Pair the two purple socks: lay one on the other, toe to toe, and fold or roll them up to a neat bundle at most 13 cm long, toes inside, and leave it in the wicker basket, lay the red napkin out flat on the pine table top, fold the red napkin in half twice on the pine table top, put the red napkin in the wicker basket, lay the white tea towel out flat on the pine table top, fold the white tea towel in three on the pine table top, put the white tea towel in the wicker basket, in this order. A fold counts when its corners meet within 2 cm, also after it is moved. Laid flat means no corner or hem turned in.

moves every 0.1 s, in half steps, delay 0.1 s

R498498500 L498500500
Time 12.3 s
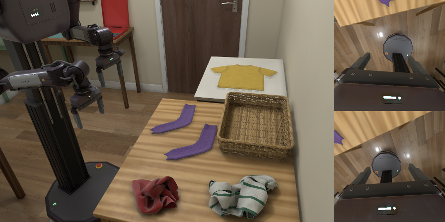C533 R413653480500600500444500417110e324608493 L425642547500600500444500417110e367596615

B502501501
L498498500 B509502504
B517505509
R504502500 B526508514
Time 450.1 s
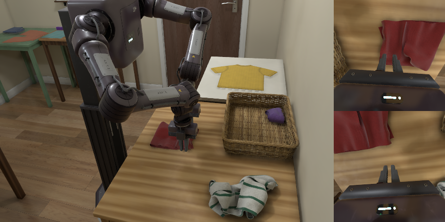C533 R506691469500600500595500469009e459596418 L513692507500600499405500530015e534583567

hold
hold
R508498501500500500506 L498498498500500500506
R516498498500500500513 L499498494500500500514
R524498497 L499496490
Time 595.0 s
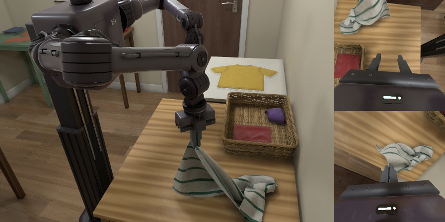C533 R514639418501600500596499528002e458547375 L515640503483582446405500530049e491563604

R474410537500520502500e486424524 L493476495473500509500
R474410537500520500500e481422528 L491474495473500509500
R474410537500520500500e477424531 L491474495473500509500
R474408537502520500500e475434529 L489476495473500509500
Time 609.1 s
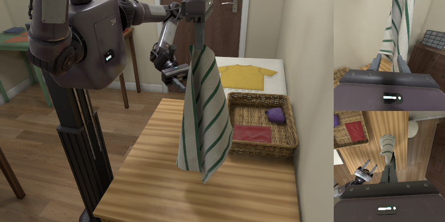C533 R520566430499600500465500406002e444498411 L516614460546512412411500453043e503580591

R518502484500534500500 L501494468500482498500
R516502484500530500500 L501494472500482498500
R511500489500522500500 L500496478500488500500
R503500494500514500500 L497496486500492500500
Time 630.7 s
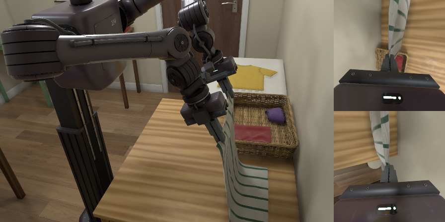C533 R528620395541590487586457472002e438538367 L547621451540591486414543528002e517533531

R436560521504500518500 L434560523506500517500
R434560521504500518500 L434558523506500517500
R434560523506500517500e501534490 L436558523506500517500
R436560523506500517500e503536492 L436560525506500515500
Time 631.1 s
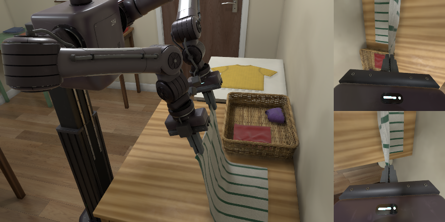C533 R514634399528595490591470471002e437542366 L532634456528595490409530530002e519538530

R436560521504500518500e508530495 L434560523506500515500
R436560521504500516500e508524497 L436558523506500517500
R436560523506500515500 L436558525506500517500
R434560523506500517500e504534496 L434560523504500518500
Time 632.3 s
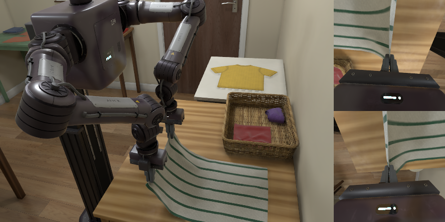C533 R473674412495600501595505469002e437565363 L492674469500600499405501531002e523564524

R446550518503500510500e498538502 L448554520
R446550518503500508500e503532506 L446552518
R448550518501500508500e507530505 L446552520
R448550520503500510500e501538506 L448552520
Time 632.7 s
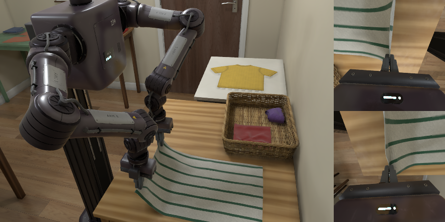C533 R462685416488599504594512470002e437572363 L480686473500600499405501531002e521573520

R450546519503500510500e492542505 L450550519
R451542515503500508500 L452546517
R459532512503500508500 L457538515
R467520512501500508500 L465530514e486540499
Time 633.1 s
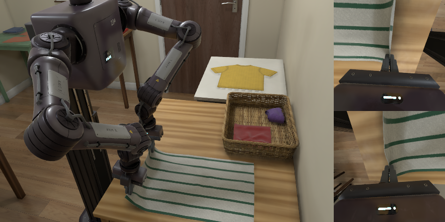C533 R451696420482598506593519470002e436580364 L469697476500600499405501531002e517584516

R473512511501500506500 L471524511e489544513
R479508508500500504500 L477520510e491534511
R485506506500500504500 L483514508e492518503
R488504505 L488508505
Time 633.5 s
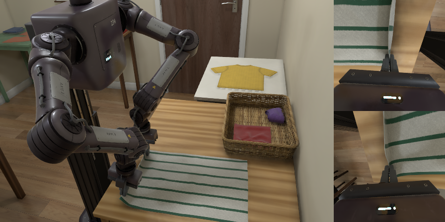C533 R446698421478597507593523470002e437583365 L464702478500600499405501531002e514592517

R492502503500500502500 L492506505
hold
hold
hold
hold
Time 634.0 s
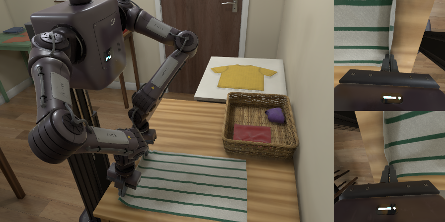C533 R445699422476597507592525470002e437584365 L463702478501600499405501531002e514593516

R500496502
R502496504
hold
hold
hold
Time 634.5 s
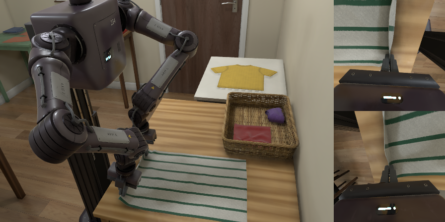C533 R445699422476597507592525470002e437584365 L463702478501600499405501531002e514593516

R502506502502500504500 L496506504502500502519
R506512499503500510500 L496506504502500502528
R510514499503500512500 L496506504500500502500
R512514499503500510500
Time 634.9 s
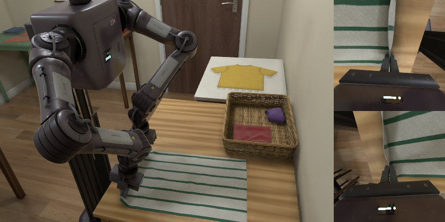C533 R446701421472596509591529471002e439585366 L463703479501600500405501531011e514593516

R514512499503500508500
R514508497
R510506497500500502500
R506504499
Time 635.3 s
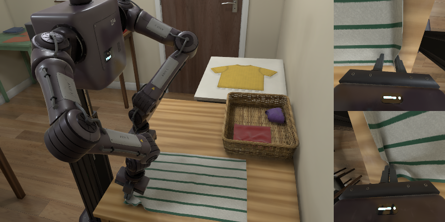C533 R449703421468594510590534471002e443586368 L463703479500600500405500531030e514594517

R504504500
hold
hold
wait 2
L500498502
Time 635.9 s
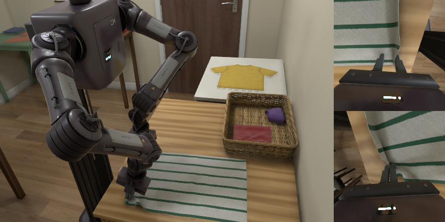C533 R450703421467594511589535471002e444586369 L463703479500600499405500531030e514593516

L502500504
hold
hold
hold
R502504500497500490500 L492494503
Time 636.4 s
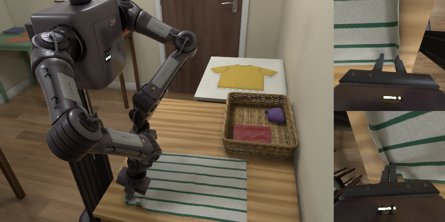C533 R450703421467594510589535471002e444586369 L463703479500600499405500531030e514593517

R504504498494500483500 L487490505
R502504498491500477500 L479492508
R502506500491500471500 L473496509
R504506500491500469500 L471502509
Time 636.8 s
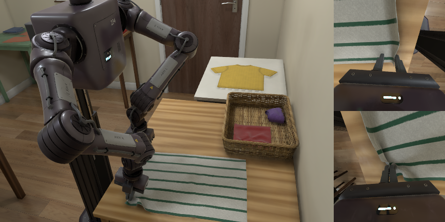C533 R451704420480598506593521470002e440586367 L460702480500600499405500531030e514594516

R504504500491502473500e459506488 L475506511
R504506500492502479500 L481510508
R502508500492500483500 L485514508e493520507
R502508500495500488500 L492512505e494520515
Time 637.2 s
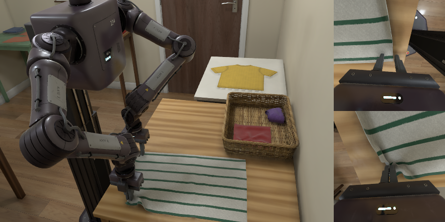C533 R452704420497600501595503469002e432586365 L455704481500600499405500531030e512597515

R502510500497500492526 L498506502e496516515
L498506502
hold
hold
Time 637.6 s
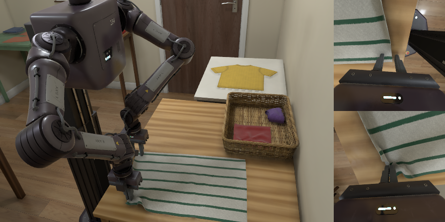C533 R452704420502600499595498470002e431586364 L454704482501600499405501531030e511600518

hold
hold
hold
hold
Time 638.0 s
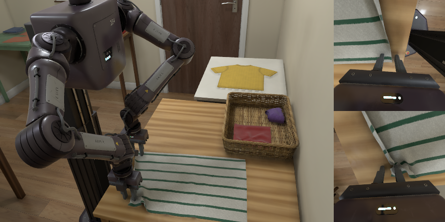C533 R452704420502600499595498470028e430586364 L454704482501600499405501531030e510600517

hold
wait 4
R493508495501502506500
R485506492501502510500
R475506489501500512500
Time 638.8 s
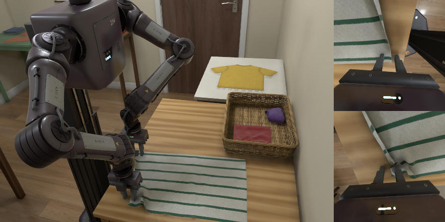C533 R452704420500600501595500469028e430586364 L454704482501600499405501531030e510600517

R467506489501500510500
R463506490501500508500e477502496
R461506488e465504496
R461506488e470502497
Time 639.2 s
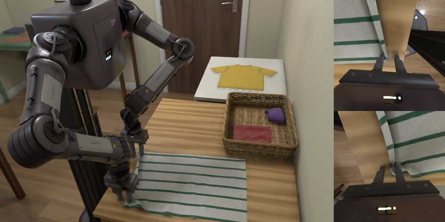C533 R446704418496600502595505470028e427585363 L454704482501600499405501531030e510600517

R461506490
R465506490
R467506491
R473506495
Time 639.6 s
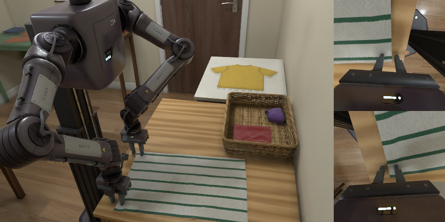C533 R440704416496600502595505470028e420584362 L454704482501600499405501531030e510600517

R479504494 L498504502
R485488496 L500488502
R494470497498502502504 L502470504500500502504
R512452499498500498500 L512452499
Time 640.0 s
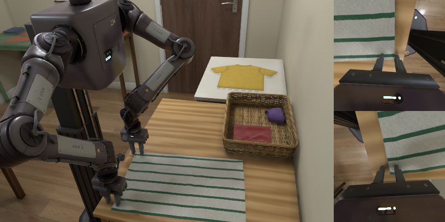C533 R437702415495600502595505469028e416582361 L454702482500600499405500531030e511600518

R524444497498500496511 L524444495500500500510
R538444496498500496500 L537444492
R544448493497500494507 L543448487
R536462494 L535462488
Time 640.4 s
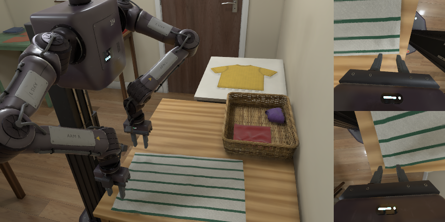C533 R444690414498600500595502470042e413577360 L461690480500600499405500531040e515593520

R522476498500500496500 L519476494e510476503
R508488499 L508488499e506484499
R500496500 L500496502500500500503
R498500502498500500500
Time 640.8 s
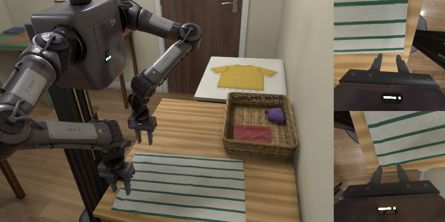C533 R448686413500600500595500469042e412575360 L465686478500600500405500531040e518587521

hold
hold
hold
R498498502
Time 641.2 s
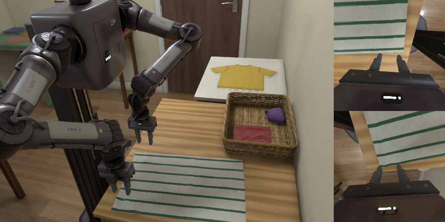C533 R448686413500600499595500469042e412575360 L465686478500600500405500531043e518587521

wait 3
R532500495 L530500495500498500500
R563500487500498500500 L561502489
R587500483500496500500e563504503 L583502485500496500500
R596502480500494500500 L593502484500494500500
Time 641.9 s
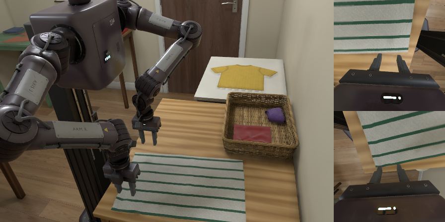C533 R455686411500600499595500470042e417576360 L471686477500600500405500530043e519586524

R600500477500494500500 L597500482
R598500477500496500500 L595500482498496500500e508476515
R600500477500496500500 L595500482498494498500
R600500475500494500500 L597500482500494498500
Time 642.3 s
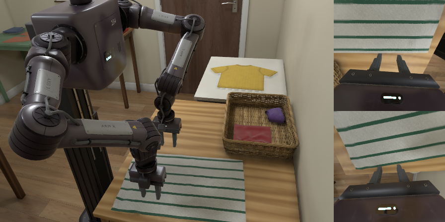C533 R477686406500600500596500474042e431577362 L493686473499600500404500527043e522580530

R600500477e569502525 L597500482500496500500
R600500477498496498500e569500529 L595502482500496500500
R596500478498494498500e568502533 L591502484500496498500
R586498481 L583500485500496498500
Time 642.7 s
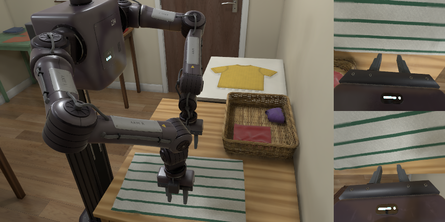C533 R500687400500600500597500477042e446578367 L514687468500600500403500523043e522578530

R563498487500498500500 L561498489500496500500
R539498492500498498500 L538498494
R518498496 L516498498
L502498502
